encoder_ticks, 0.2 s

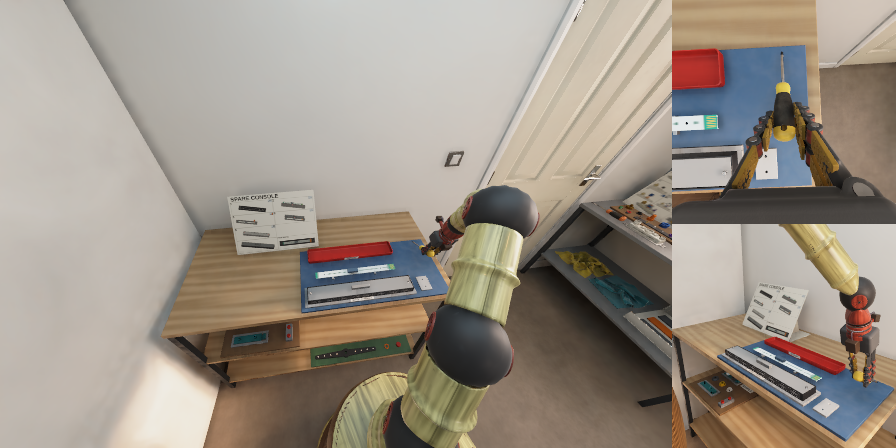R joints 50 28 23 85 23 29 126, 526 -503 105, 33 -9 -94, -26 -97 1, 31. Torso joints 252. Camera 54 153 901, 68 -28 -67, -38 -93 0
2615,2366,2311,3017,2313,2376,3481,31,252

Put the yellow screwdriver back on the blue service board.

2614,2366,2310,3016,2312,2378,3482,0,252
